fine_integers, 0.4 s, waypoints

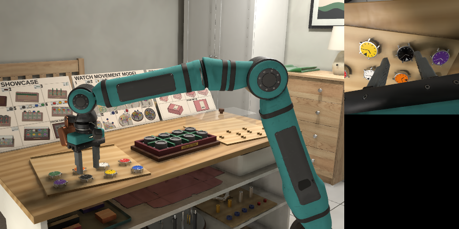R 743 330 53, 0 -1 -100, 25 97 -1, 53. Base. Camera 47 1175 485, 42 -88 -23, -90 -43 1
74299,33019,5280,-3986,-31162,110,5283,0,0,0

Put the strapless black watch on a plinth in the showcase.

74659,33566,2565,-3998,-31178,30,5283,-5,0,0
